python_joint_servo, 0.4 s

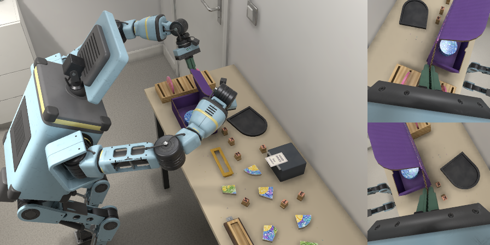R joints 135 28 -90 62 -63 78 -47, 669 -141 169, 10 48 -87, 98 -17 1, 2. L joints 134 32 -90 65 -63 76 -45, 666 153 165, 11 -50 -86, -98 -20 -1, 2. Torso joints 303. Base. Camera 138 -1341 1455, 21 67 -72, 94 -34 -4
right.servo_j([2.358, 0.497, -1.576, 1.080, -1.099, 1.368, -0.817])
right.gripper.move(0.002)
left.servo_j([2.347, 0.553, -1.572, 1.138, -1.098, 1.332, -0.792])
left.gripper.move(0.002)
torso.move(0.303)
base.move(0.000, 0.000, 0.000)

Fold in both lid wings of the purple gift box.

right.servo_j([2.453, 0.610, -1.692, 1.419, -1.248, 1.148, -0.225])
right.gripper.move(0.004)
left.servo_j([2.452, 0.653, -1.703, 1.460, -1.244, 1.118, -0.195])
left.gripper.move(0.004)
torso.move(0.302)
